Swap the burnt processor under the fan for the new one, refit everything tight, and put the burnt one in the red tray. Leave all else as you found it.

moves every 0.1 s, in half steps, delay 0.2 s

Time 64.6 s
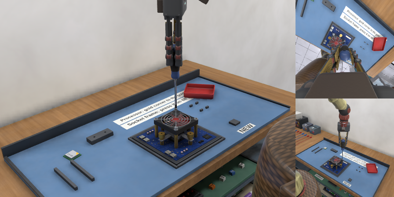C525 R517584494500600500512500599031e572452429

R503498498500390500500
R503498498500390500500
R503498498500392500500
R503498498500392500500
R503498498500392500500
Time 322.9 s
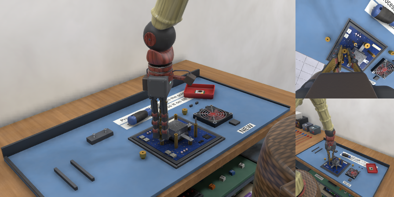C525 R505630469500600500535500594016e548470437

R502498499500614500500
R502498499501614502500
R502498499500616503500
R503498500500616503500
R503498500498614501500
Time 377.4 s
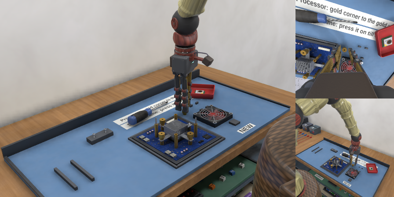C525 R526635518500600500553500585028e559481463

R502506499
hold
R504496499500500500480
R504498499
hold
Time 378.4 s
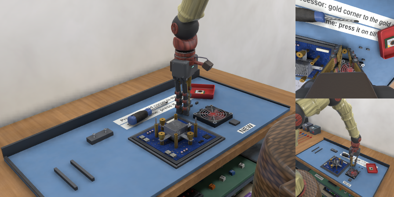C525 R526638518500600500553500585017e558483464

hold
hold
hold
hold
R502488499
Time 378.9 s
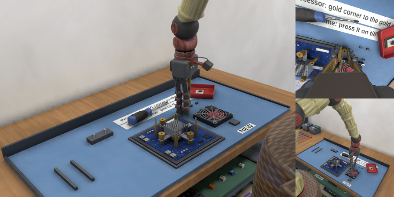C525 R526638518500600500553500585016e558483464

R502474499500494500500
R502452499500462500500
R504436499500428500500
R503428498500410500500
R502432493500406500500
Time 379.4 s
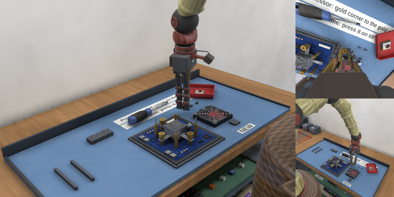C525 R526632518500600500536500593016e559480462

R502444483500408500500
R504462466499408498500
R503478449499406498500
R504490434500402500500
R503496426500402500500
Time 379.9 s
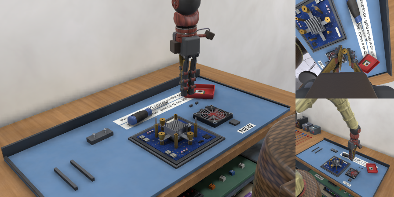C525 R526618513500600500454500589016e563470454

R505498425500402500500
R504498431500406500500
R504500436500412500500
R503510452497420500500
R504520469497426500500
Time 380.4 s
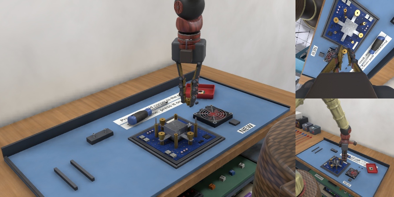C525 R526618492500600501401500513016e565464441

R503536488500430500500
R502542496501436502500
R503534498500460500500
R504520499
R503508500
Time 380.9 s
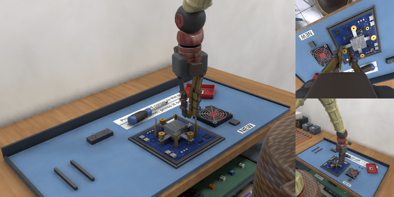C525 R527626488500600500409500459016e562467443

R502500499
hold
hold
R503502500
R503508500
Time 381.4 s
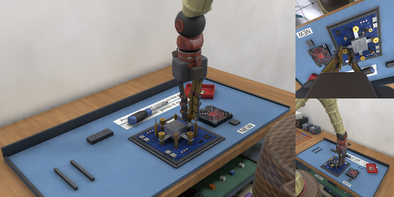C525 R527628488500600500410500457016e561469445

R502510499
R502508499
hold
hold
R503498500501546502500
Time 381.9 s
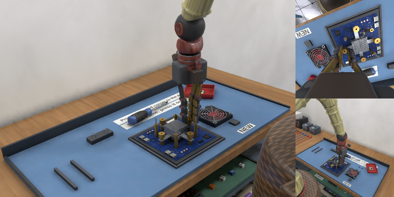C525 R527631488500600500410500457016e560471446

R503498500501592502500
R503498500500612500500
R503498500498614501500
R503498500500614503500
R503498500498614501500
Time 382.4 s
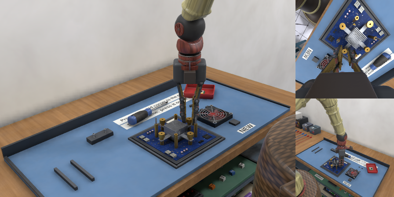C525 R527631488500600500402500519016e560471446

R503498500500614500500
R504498499500616500500
R504498499500614500500
R504498499501614502500
R503498500501614502500
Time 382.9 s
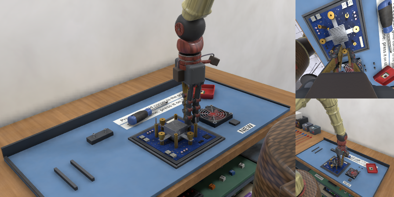C525 R527631488500600500467500594016e560471446

R503498500498614501500
R503498500498614501500
R503498500501614502500
R503498500501614502500
R503498500500614500500
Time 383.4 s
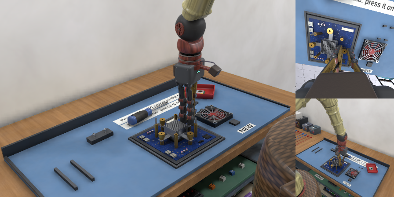C525 R527631488500600500572500569016e560471446

R503498500498614501500
R503498500500614503500
R503498500501616502500
R503498500500614500500
R503498500500614500500
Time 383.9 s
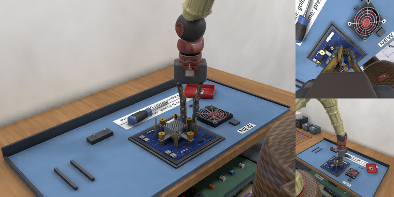C525 R527631488500600500598500482016e560471446

R503498500500614500500
R503498500500614500500
R503498500500614500500
R503498500500614500500
R503498500500614500510
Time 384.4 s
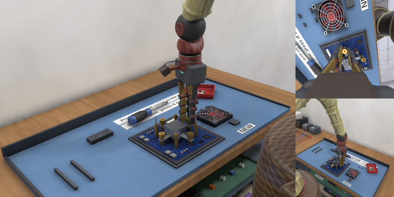C525 R527631488500600500534500406016e560471446

R503498500500614500508
R503498500500606500500
R503498500500568500500
R503498500
R502496499501504502500
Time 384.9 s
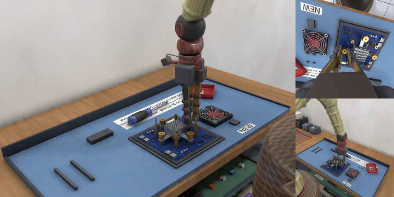C525 R527631488500600500440500420022e560471447

hold
Re484496518
hold
hold
hold
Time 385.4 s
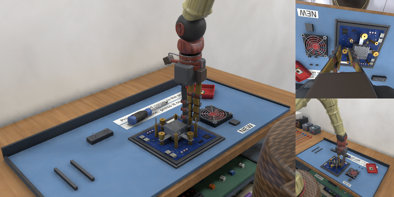C525 R527631488500600500436500423024e559470447

Re489502511
hold
hold
R504498499500454500500
R504498499500408500500
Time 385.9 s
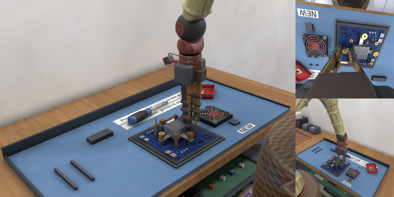C525 R527631488500600500436500423024e559470448

R503498498500388500500
R503496498502386499500
R504496499502384499500
R503496500500384500500
R503498500500386500500
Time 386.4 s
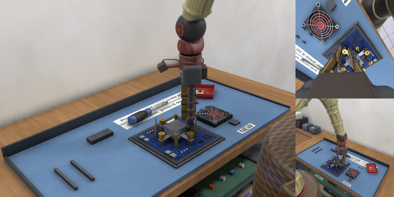C525 R527631488500600500515500401024e559470448

R503498500500386500500
R504498499500386500500
R503496500500386500500
R503496500502386499500
R503496500502386499500
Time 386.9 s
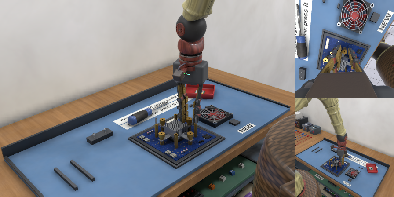C525 R527631488500600500593500464024e559470448

R502496499500386500500
R502496499500386500500
R503498500500386500500
R503498500500386500500
R500496500500386500500
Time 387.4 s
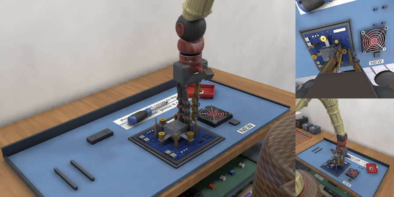C525 R527631489500600500578500562024e559470448

R500496500502386499500
R502496499503386500500
R502498499501386502500
R502496499500386500500
R503496500500386500500
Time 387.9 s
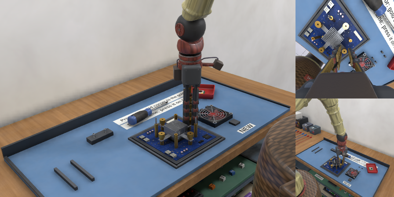C525 R527631489500600500485500599024e559470448

R502496499500386500500
R502498499502386499500
R502498499502386499500
R502496499500386500484
R503496498500386500500
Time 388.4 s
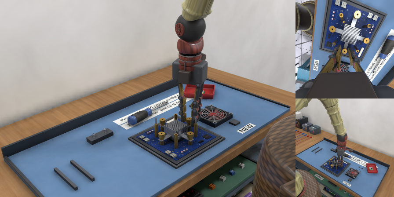C525 R527631489500600500407500537024e559470448

R503496498501392502500
R502498499501432502500
R503498500500474500500
hold
hold
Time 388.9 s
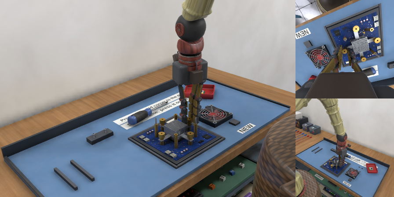C525 R527631488500600500410500457017e559470447

hold
hold
R504498499500548500500
R504498499500594500500
R504498499500614500500
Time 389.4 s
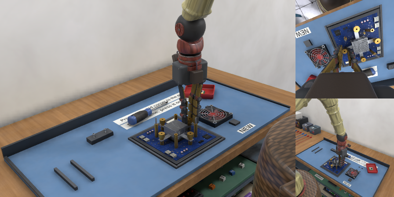C525 R527631488500600500409500459016e559470447

R503498500498616501500
R503498500498616501500
R503498500500616500500
R503498500500614500500
R503498500500614500500
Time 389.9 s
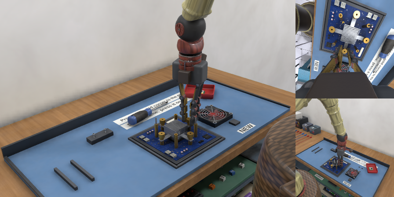C525 R527631489500600500418500557016e559470448

R503498500500614500500
R503498500500614500500
R503498500500614503500
R503498500500614503500
R503498500500614500500
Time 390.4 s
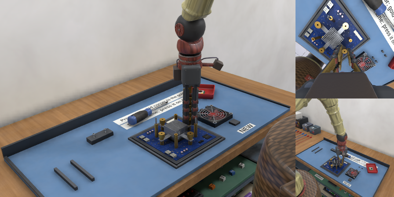C525 R527631488500600500518500598016e559470447

R503498500500614500500
R503498500500616500500
R503498500500616503500
R503498500500614503500
R503498500500614500500
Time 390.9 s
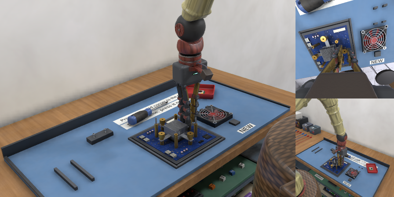C525 R527631488500600500590500543016e559470447

R503498500500614500500
R503498500500614500500
R503498500500614500500
R503498500501614502500
R503498500501614502500
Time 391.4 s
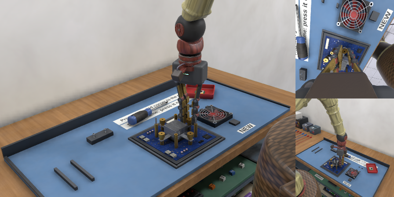C525 R527631488500600500583500444016e559470447

R503498500500614500500
R503498500500614500500
R503498500500614500510
R503498500500614500508
R503498500501608502500
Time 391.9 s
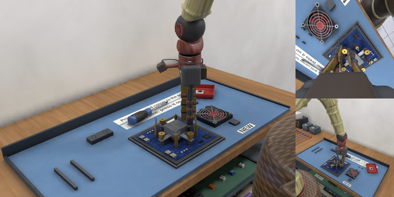C525 R527631488500600500493500400016e559470447

R503496500501568502500
R504496499500526500500
hold
hold
hold
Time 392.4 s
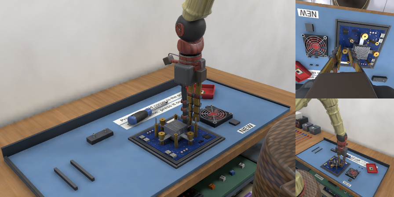C525 R527631489500600500436500423024e559470447

hold
R502498499500454500500
R503498498500406500500
R503496498500386500500
R504496499500386500500
R503496500500386500500
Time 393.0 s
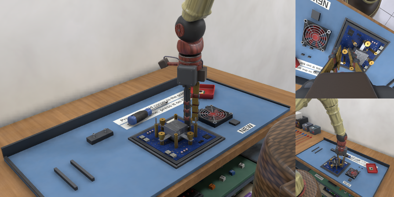C525 R527631488500600500474500403024e559470447

R503498500500386500500
R503498500500386500500
R504498499500386500500
R504496499500386500500
R503496500500386500500
